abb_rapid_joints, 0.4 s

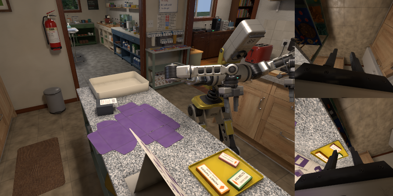R joints 130 58 -102 125 -79 88 -114, 387 -209 1036, 34 0 -94, 0 100 0, 40. L joints 144 55 -119 126 -75 80 -116, 387 210 1036, 34 0 -94, 0 100 0, 40. Torso joints 332. Base. Camera 1042 -825 1529, -86 22 -47, 25 97 -1
T_ROB_R: MoveAbsJ [130.0,58.2,-102.5,125.4,-78.5,87.8,-114.4], vmax, fine, tool0;
T_ROB_R: g_MoveTo 40.0;
T_ROB_L: MoveAbsJ [144.0,55.5,-118.7,125.6,-74.5,79.6,-116.0], vmax, fine, tool0;
T_ROB_L: g_MoveTo 39.9;
Set_torso [332.0];
Set_base [0.0,0.0,0.0];

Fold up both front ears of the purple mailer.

T_ROB_R: MoveAbsJ [130.0,58.3,-102.5,125.4,-78.6,87.7,-114.4], vmax, fine, tool0;
T_ROB_L: MoveAbsJ [144.0,55.4,-118.7,125.6,-74.6,79.5,-116.0], vmax, fine, tool0;
Set_base [4.4,0.0,-0.9];
